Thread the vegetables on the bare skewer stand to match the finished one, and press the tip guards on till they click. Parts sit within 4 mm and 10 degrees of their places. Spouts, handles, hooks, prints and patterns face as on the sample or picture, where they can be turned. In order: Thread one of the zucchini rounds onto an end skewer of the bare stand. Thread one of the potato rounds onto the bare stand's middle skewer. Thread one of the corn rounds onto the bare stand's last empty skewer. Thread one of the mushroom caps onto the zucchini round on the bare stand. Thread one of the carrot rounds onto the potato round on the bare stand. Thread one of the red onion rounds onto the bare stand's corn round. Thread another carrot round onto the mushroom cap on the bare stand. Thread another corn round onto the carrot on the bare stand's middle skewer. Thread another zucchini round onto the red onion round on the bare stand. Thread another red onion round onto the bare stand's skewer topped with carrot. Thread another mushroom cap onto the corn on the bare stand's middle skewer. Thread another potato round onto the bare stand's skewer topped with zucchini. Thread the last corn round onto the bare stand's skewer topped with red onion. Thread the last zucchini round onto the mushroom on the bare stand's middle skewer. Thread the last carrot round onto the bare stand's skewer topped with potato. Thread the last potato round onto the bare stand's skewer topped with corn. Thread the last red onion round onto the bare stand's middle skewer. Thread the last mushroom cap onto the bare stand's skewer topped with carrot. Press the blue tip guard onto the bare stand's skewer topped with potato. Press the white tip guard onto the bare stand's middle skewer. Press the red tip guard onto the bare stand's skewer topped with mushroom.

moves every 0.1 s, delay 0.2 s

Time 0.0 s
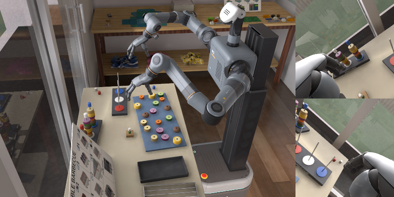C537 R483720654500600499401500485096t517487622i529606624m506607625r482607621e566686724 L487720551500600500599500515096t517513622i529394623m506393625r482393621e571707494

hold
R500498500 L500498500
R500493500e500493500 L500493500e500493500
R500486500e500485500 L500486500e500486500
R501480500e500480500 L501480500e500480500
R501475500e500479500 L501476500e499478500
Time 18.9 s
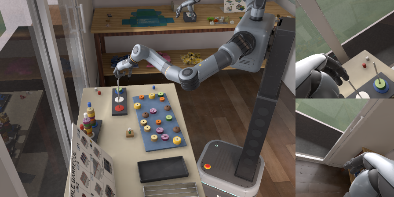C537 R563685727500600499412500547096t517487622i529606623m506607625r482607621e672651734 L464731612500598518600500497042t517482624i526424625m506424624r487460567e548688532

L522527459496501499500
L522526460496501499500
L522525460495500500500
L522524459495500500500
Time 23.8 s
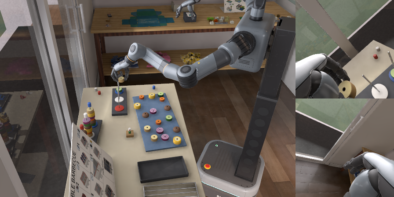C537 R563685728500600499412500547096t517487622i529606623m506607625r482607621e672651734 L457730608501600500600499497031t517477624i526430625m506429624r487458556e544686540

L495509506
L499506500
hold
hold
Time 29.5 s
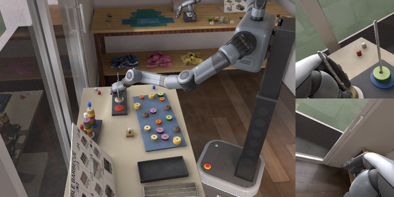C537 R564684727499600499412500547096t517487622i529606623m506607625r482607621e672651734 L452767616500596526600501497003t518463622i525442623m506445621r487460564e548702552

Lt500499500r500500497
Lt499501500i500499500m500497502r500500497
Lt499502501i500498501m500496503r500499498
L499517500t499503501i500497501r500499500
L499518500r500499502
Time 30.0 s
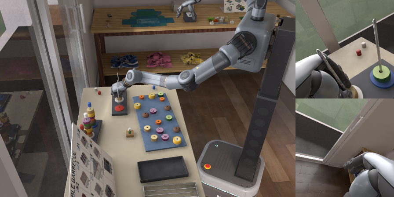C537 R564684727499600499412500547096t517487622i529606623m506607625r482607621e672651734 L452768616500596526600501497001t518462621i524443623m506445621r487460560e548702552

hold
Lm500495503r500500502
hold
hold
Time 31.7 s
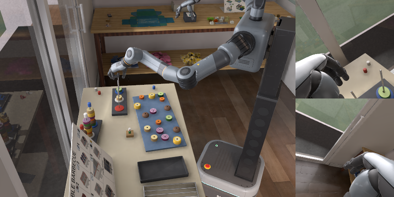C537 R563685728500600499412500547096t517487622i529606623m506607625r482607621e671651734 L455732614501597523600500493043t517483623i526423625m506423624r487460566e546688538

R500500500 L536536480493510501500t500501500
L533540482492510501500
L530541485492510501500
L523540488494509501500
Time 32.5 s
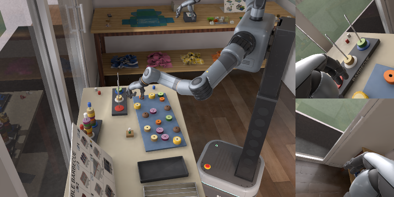C537 R563685727500600499412500547096t517487622i529606623m506607625r482607621e672651734 L481761599501600502594500466048t517485623i526421624m506421624r487460566e559692520

L500502500500500500500
hold
hold
hold
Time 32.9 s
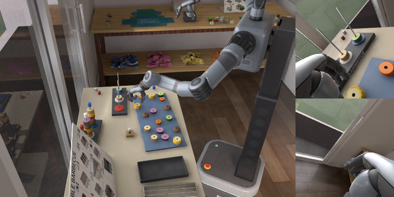C537 R563685728500600499412500547096t517487622i529606623m506607625r482607621e672651734 L481766599501600500593499464048t517485623i526421624m506421624r487460566e559693521

hold
L501509500
L501517500
L501521500
L500519500t500497500i500503500m500503500
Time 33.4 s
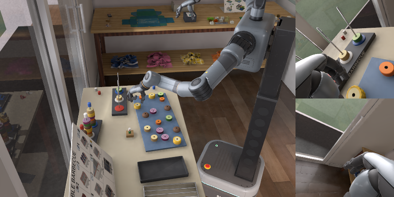C537 R563685728500600499412500547096t517487622i529606623m506607625r482607621e672651734 L481767598501600500593499464048t517485623i526421624m506421624r487460566e559694521

L500515501t500495500i500505500m500505500
L500509500
L500504500t500496500i500504500m500505500
L500502499t500501500i500504500m500502500
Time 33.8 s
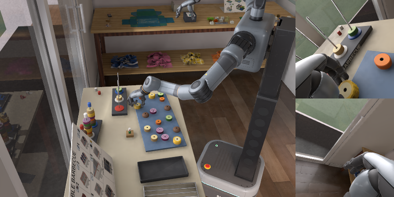C537 R563685728500600499412500547096t517487622i529606623m506607625r482607621e672651734 L481775599501600501593499464043t517483623i526423624m506424624r487460566e560698524

Li500504500m500499500
Lt500498500i500499500m500501500
Lt501493499i500500499m500503499r500500499
Lt501494499i500499500m500503499r500500497
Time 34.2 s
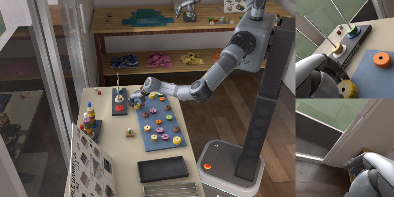C537 R563685728500600499412500547096t517487622i529606623m506607625r482607621e672651734 L481776599501600501593500464039t516483623i526428624m506426624r487460566e560699524

L501499500i500501500
L500491500r500500497
L499480500t500497500i500503500r500500497
L496464500
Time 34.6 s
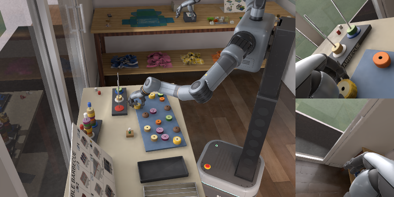C537 R563685728500600499412500547096t517487622i529606623m506607625r482607621e672651734 L482776599501600501593499464037t517480623i526426624m506426624r487460564e560699524

L493452499t500496500i500502500r500499498
L488447498t500495500m500503500
L483448497t500494500i500502500r500499499e489471496
L477450496t500493499i500503499m500504499r500499498e488473500
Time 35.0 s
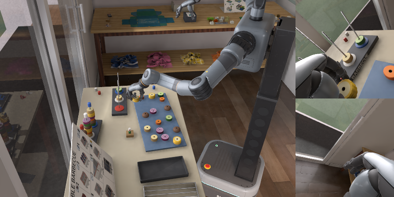C537 R563685728500600499412500547096t517487622i529606623m506607625r482607621e672651734 L479759598501600501593500464037t517481623i526427625m506427624r487459561e559692521

L472453495i500504499m500505499e488478504
L468458494
L466464494r500500499
L466480494
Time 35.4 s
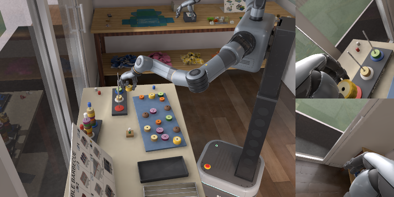C537 R563685728500600499412500547096t517487622i529606623m506607625r482607621e672651734 L469738596501600500593499464036t516480624i526428624m506427624r487458559e554681520

L469496494
L480507496
L491510499
L498507499
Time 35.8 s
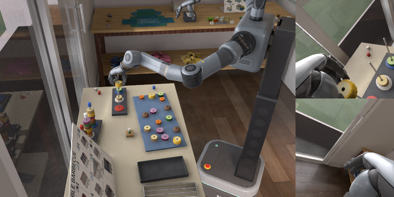C537 R563685728500600499412500547096t517487622i529606623m506607625r482607621e672651734 L455731594501600500593499464036t516480624i526428624m506428625r487458558e548679527

L500502499500500501500
hold
hold
L501503501
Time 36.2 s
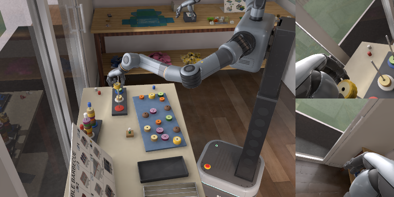C537 R563685728500600499412500547096t517487622i529606623m506607625r482607621e672651734 L453734594501600500593499464036t516480624i526428624m506428625r487458558e547680529

L501507501
L501508500
L500506500
L500505500
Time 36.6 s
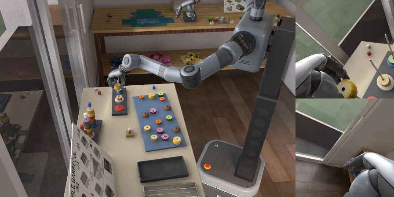C537 R563685728500600499412500547096t517487622i529606623m506607625r482607621e672651734 L454736594501600500593499464036t516480624i526428624m506428625r487458558e548681529

L500505500
hold
hold
hold
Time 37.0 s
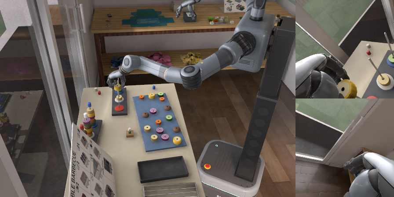C537 R563685728499600499412500547096t517487622i529606623m506607625r482607621e672651734 L454737594500600500593500464035t516480623i526428624m506428624r487458558e548682529

L500503500t500496500i500501500m500502500
L500501500t500499500i500499500m500500501
Lt500501500m500499500
Lt500502500i500498500m500498500
Lt500502500i500498500m500498499
L500500500t500503500i500497500m500497500
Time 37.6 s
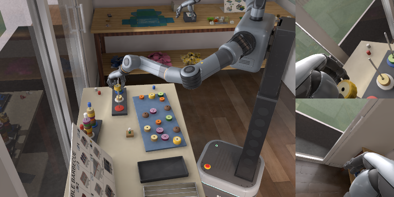C537 R563685728500600499412500547096t517487622i529606623m506607625r482607621e672651734 L454737594500600500593500464038t516481624i526427624m506427625r487458558e548682529

L500495500t500504500i500497500m500496500
L500488500t500503500i500497500m500496500r500501502
L501480501t501501500r500501505
L502476502t501495500i500502501m500503500r500502508
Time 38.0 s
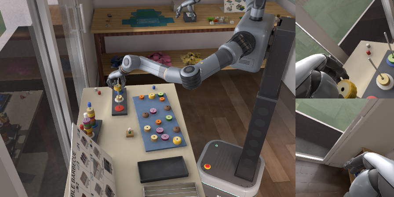C537 R563685728500600499412500547096t517487622i529606623m506607625r482607621e672651734 L453737594501600500593499464044t516484624i526424624m506424625r487458558e548682529

L501485502t501489500i499508501m500510500
Lt500487500i499511500m500512500r500500504
Lt500488500i499513500m500512500
L500502500t500491500i499506500m500505500
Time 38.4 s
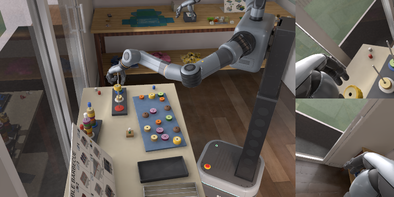C537 R563685728500600499412500547096t517487622i529606623m506607625r482607621e672651734 L454729594500600500593500464040t517481624i526425625m506425625r487460565e547679528

Lt500497500i500505500m500505500
L501502500i500502500m500501500
Lt500497499i500504499m500503499r500500499
L500502500t500498500i500501500m500501500r500501500
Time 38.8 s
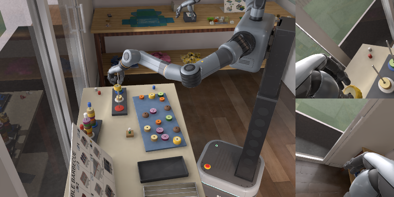C537 R563685728500600499412500547096t517487622i529606623m506607625r482607621e672651734 L454730595501600500593499464017t517469624i525436625m506436625r487460567e547679529

Lt500497499i500502499m500502499r500500499
L500502500t501494498i500503499m500503499r500500498
L500505499t500501500i500499500m500500501r500500501
L500509499t500502501m500499501r500500501
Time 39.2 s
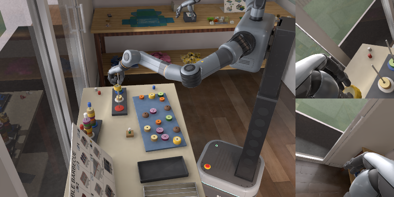C537 R563685728500600499412500547096t517487622i529606623m506607625r482607621e672651734 L454730595501600500593500464012t517468623i525439625m506438624r487460566e547679529

L500515500
L500522499
L500527498502500498500
L500532496505500496500t499501501m500497502e502507500
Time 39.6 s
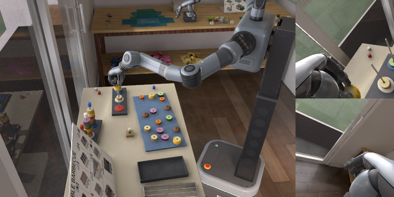C537 R563685728499600499412500547096t517487622i529606623m506607625r482607621e672651734 L454732595500600501593500464011t517467623i525439624m506440624r487460567e547680529

L499535496507500495500m500496503
L499534496507500495500t499502501i500498501m500495503
L500532496508500495500
L500532496508500495500m500494503
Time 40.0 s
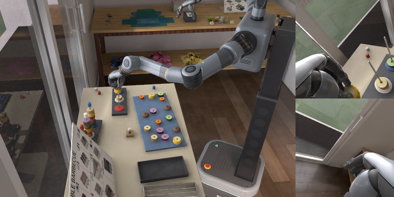C537 R564685728499600499412500547096t517487622i529606623m506607625r482607621e672651734 L454738595502600508593501463010t517467624i525440624m506441623r487460567e548682529

L500532496508500495500i500497501m500493504
L500533497507500495500t500503500
L500538498505500496500m500493504
L500542498m500492504
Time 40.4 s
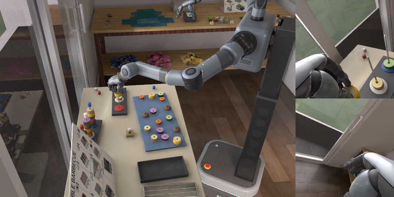C537 R564685728499600499412500547096t517487622i529606623m506607625r482607621e672651734 L453744594506598520593502463010t517467624i525439625m506441623r487460567e549685529

L501544499m500491505
L501544499500500498500t499503501
L501545499t498503501m500490505
L501544500i500501500
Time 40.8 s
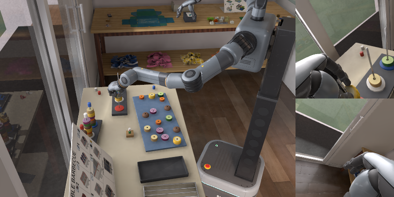C537 R564684727499600499412500547096t517487622i529606623m506607625r482607621e672651734 L453753594508597524593502463012t518468623i525437625m506441623r487460567e549689532

L502541500m500489505
L502537500t498504501
L502532499m500489505
L502526499m500488505
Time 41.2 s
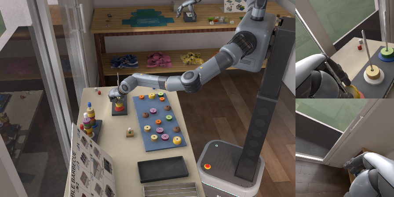C537 R564684727499600499412500547096t517487622i529606623m506607625r482607621e672651734 L453763594508597525593501463012t517468623i525438625m506441624r487460567e549694536

L502521499
L502520499m500487505
hold
Lm500486505
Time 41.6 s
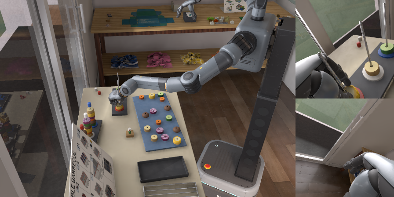C537 R564684728499600499412500547096t517487622i529606623m506607625r482607621e672651734 L453767594508597525593502463012t517468623i525438625m506441624r487460567e549695538

hold
L502521499m500485506
L501522499
L502523499m500484506
L502524499t499504501
Lm500484506
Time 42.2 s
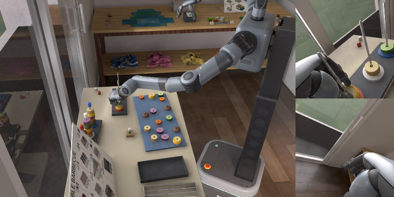C537 R565684728499600499412499547096t517487622i529606623m506607625r482607621e672651734 L453767594508597525593502463012t517468623i525438625m506440624r487460567e549695538

L502524499m500483506
hold
Lm500482506
L502523499t499506501i500498500m500480506
L502516499t499507501m500479506
L502505499t499508501m500478506
L501485500t499514501i501493500m500472505
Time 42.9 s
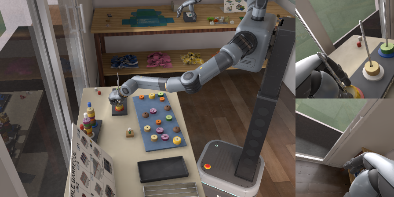C537 R565684728499600499412499547096t517487622i529606623m506607625r482607621e672651734 L453767594508597524593502463013t517468623i525437625m506440624r487460567e549695539

L500465501t500515500i501488500m500469501e498481484
L500449501t501510499i501487499m500493496
L502445500m500507496
L502447500t501500500m500513498
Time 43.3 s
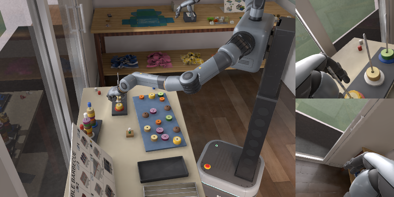C537 R562685728500600499412500547096t517487622i529606623m506607625r482607621e672651734 L453757594510597524593500463048t516483624i526428625m506409628r487460567e549691533

L501453500
L505465498499498499500
L513478494497496499500
L526495489496494500500
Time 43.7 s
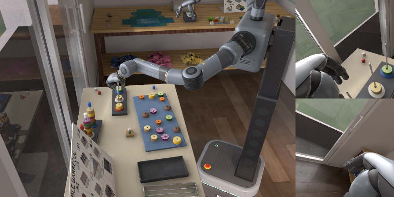C537 R563685728500600499412500547096t517487622i529606623m506607625r482607621e672651734 L454735594509597524593500464047t517485624i526422624m506421625r487460567e549682527

L537510487495492501500
L541524487494491501500
L539531487493491501500
L537535487493491501500e518501484
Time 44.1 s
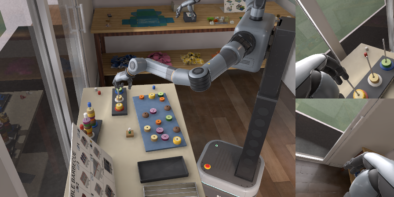C537 R563685728500600499412500547096t517487622i529606623m506607625r482607621e672651734 L466735588506598518597499474046t517484624i526422624m506421625r487460567e555677517

L537536487494491500500
L538535487494491500500
L537532487493491501500
L530530489494492501500
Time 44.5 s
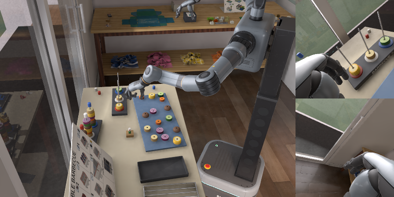C537 R563685728500600499412500547096t517487622i529606623m506607625r482607621e672651734 L483750582503600509599498488046t517484624i526422624m506421625r487460567e564677509

L521529493496493500500
L510523497497496500500
L503516499
L500507500
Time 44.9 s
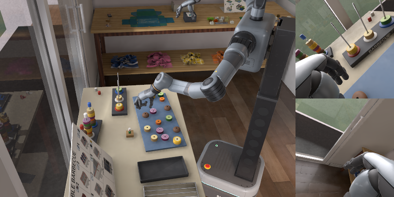C537 R563685727500600499412500547096t517487622i529606623m506607625r482607621e672651734 L494763578501600501600499500046t517484624i526422624m506421625r487460567e569684507

hold
hold
L500509500
L500519499
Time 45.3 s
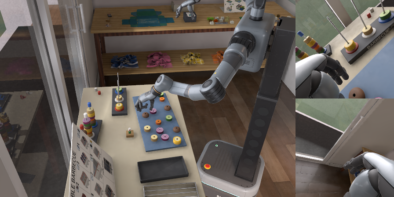C537 R563685728500600499412500547096t517487622i529606623m506607625r482607621e672651734 L494765578501600500600499500046t517484624i526422624m506421625r487460567e570687508

L500523499e500511505
L500520500
L500513501
L500508500501500500500t500498500i500502501m500504500
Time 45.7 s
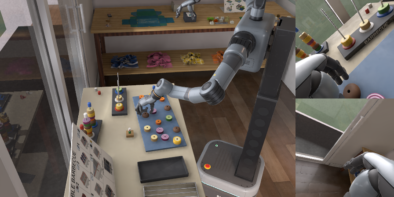C537 R563685728500600499412500547096t517487622i529606623m506607625r482607621e672651734 L494773577501600500600499500046t517484624i526422624m506421625r487460567e570690509

L500504500t500495500i500504501m500506500
L500502499i500504500
Lt500495500i499506500m500506500
Lt500494500i499506500m500506500
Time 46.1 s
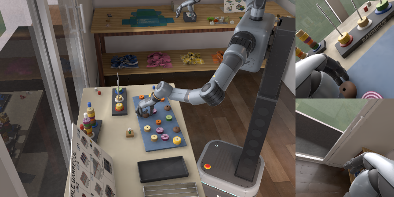C537 R563685728500600499412500547096t517487622i529606623m506607625r482607621e672651734 L494776578501600501600499500040t517482624i526425625m506426625r487460567e570693510

Lt500499500m500503500
Lt500495499i500501499m500502499r500500499
Lr500500497
Lm500501499
L500500500t500493499i500502500m500502499r500500497
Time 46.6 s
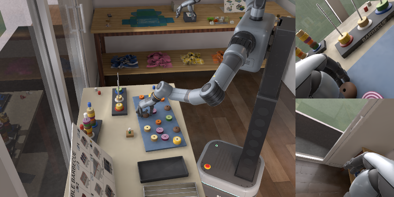C537 R563685728500600499412500547096t517487622i529606623m506607625r482607621e672651734 L494776578501600501600499500036t517481624i526429625m506429625r487460567e570693510

L500499500m500503499
L500497500
L500490500r500499498
L499482501
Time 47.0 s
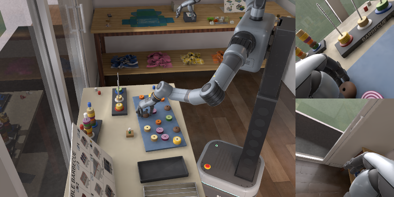C537 R563685728500600499412500547096t517487622i529606623m506607625r482607621e672651734 L494776578501600501600499500035t517480624i526428625m506429625r487460563e570693510

L494471508
L488463516
L480465527
L474471536
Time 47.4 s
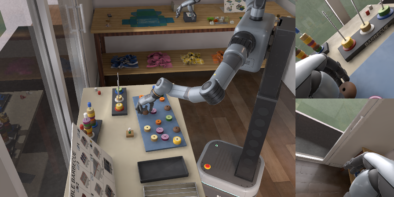C537 R563685727500600499412500547096t517487622i529606623m506607625r482607621e672651734 L493768579501600501600499500034t517479624i526428625m506429625r487459561e569689509

L472474539499501500500
L473473538e473505531
L474470537e474501531
L474469536e475500534
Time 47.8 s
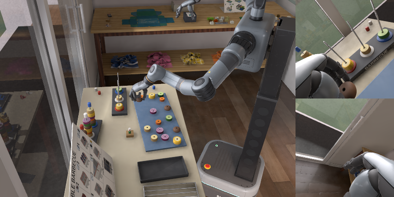C537 R563685728500600499412500547096t517487622i529606623m506607625r482607621e672651734 L483755593501600501600499499034t517479624i526428625m506429625r487459561e560691518

L474469536
L474469536500501500500
L473471537
L473475539
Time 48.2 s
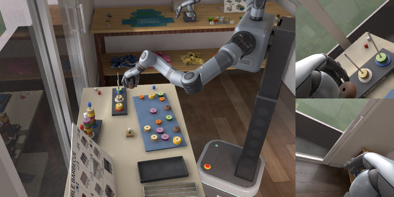C537 R563685727500600499412500547096t517487622i529606623m506607625r482607621e672651734 L472742609501600500600499499034t517479624i526428625m506429625r487459561e549691533

L471482541
L471490541
L473498537
L477505531501501501500
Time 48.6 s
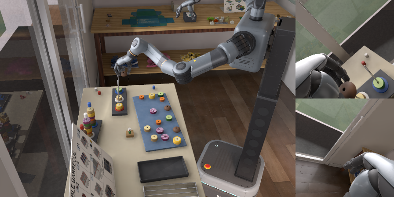C537 R563685727500600499412500547096t517487622i529606623m506607625r482607621e672651734 L460731626501600500600499498034t517479624i526428625m506429625r487459561e541688554

L486509519
L494510507
L498507500
hold
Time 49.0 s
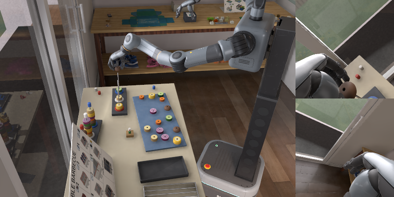C537 R563685728500600499412500547096t517487622i529606623m506607625r482607621e672651734 L450732640501600500600499497034t517479624i526428625m506429625r487459561e539685573

hold
hold
L500503499
L500505497
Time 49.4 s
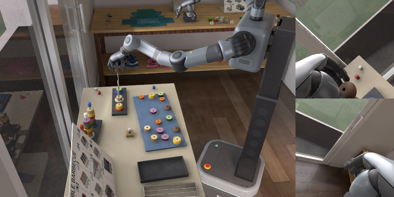C537 R563685727500600499412500547096t517487622i529606623m506607625r482607621e672651734 L450733640501600501600499497034t517479624i526428625m506429625r487459561e539686574

L501505497
L501505498
L500505499
L500505500
